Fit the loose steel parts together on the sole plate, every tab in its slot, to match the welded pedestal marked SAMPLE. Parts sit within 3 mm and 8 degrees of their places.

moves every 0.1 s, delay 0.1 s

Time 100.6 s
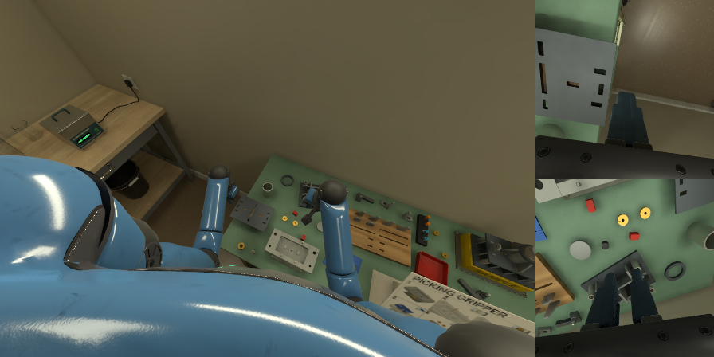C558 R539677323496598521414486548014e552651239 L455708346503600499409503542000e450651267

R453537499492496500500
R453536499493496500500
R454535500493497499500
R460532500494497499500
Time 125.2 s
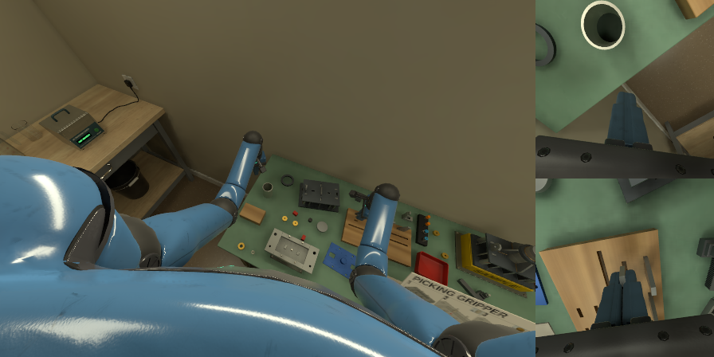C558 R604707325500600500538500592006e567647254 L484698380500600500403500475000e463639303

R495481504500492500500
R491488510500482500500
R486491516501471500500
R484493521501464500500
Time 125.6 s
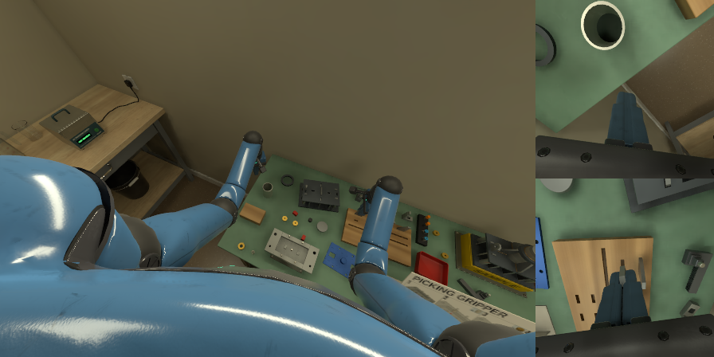C558 R600698329500600500512500599006e567646257 L484698380500600500403500475000e462639303

R484494523500460500500
R485495524500458500500
R485496525500458500500
R485497525500458500500
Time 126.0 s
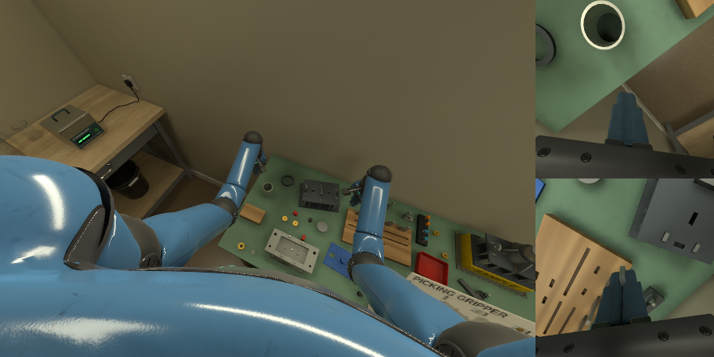C558 R594696340500600500451500587006e567643265 L484698380500600500403500475000e463639303

R486497525500457500500
R487498525500459500500
R487498524500461501500
R488499520500467501500
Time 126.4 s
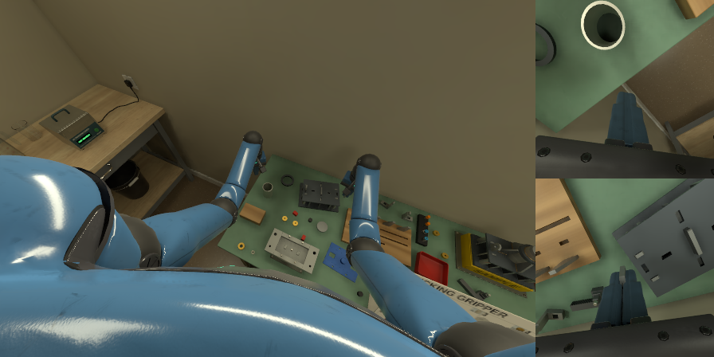C558 R588696351500600500409500542006e566638274 L484698380500600500403500475000e463639303

R489501515500474500500
R493508508500484500500
R497516504500493500500
R499519501
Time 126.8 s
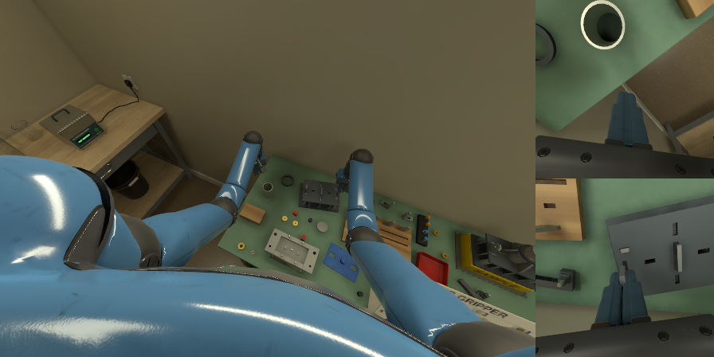C558 R585698355499600499401500517006e566636278 L484698380500600500403500475000e463639302

R500515500501500500500
R500508500
R500503499
R500500499
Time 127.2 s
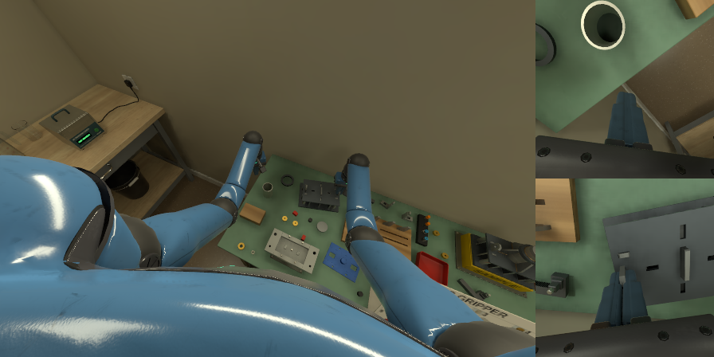C558 R584704356499600500401499516006e566635279 L484698380500600500403500475000e462639303

hold
hold
R501502500
R501505501
R501504500
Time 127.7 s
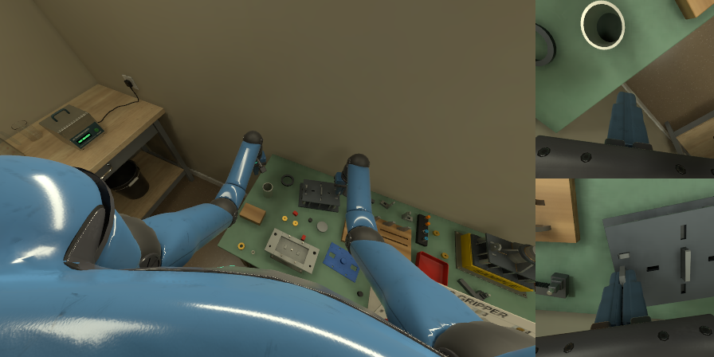C558 R585705356499600500401499516006e566635279 L484698380500600500403500475000e463639303

R500502500
hold
R499500500
R498500500
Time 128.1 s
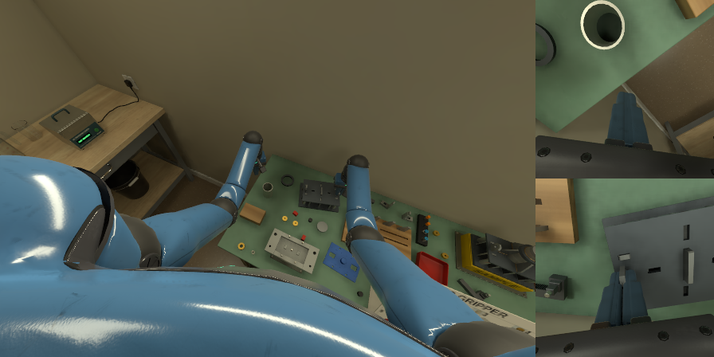C558 R585706356499600500401499516006e566635279 L484698380500600500403500475000e463639303

R498500500
R499501500
R499502500
R500502500
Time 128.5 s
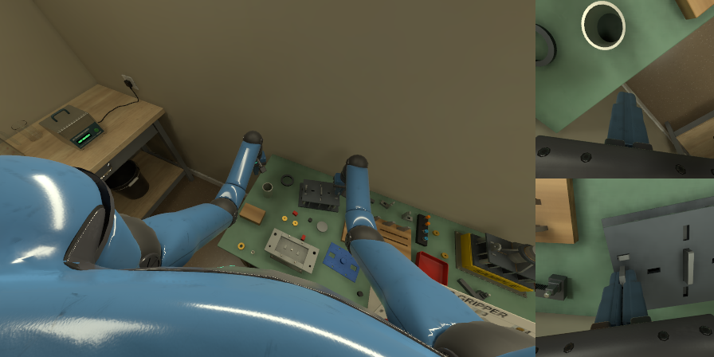C558 R584706356500600500401500516006e566635279 L484698380500600500403500475000e462639303

R501502500
hold
hold
hold
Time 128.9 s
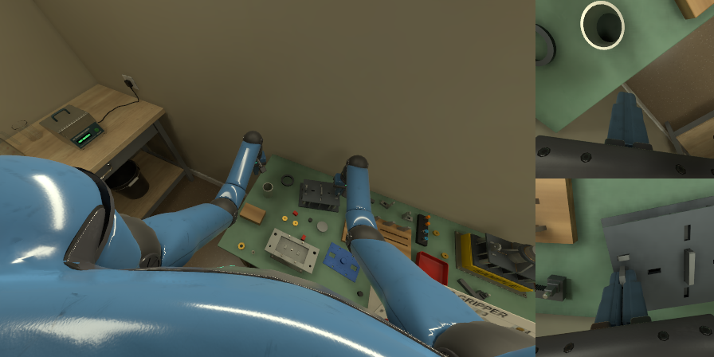C558 R585707356499600500401499516006e566635280 L484698380500600500403500475000e463639303

R500502500500500500512
hold
hold
hold
hold
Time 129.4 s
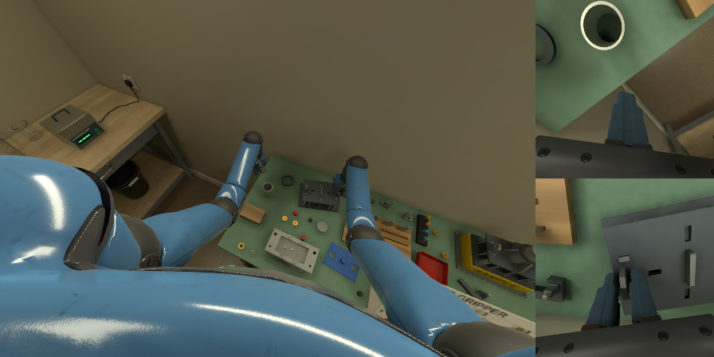C558 R584707356499600500401499516018e566635279 L484698380500600500403500475000e463639303

hold
R500499499
hold
hold
